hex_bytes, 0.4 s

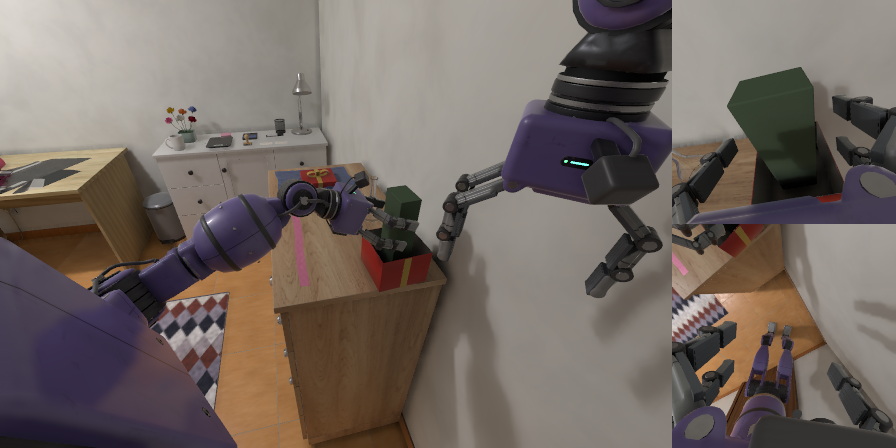R 201 216 228, 0 100 0, 84 0 -54, 128. L 142 366 543, 88 39 26, 28 0 -96, 128. Camera 531, 0 57 82, 100 0 0

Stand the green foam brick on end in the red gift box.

8008008008008008000017F8807789800800800001
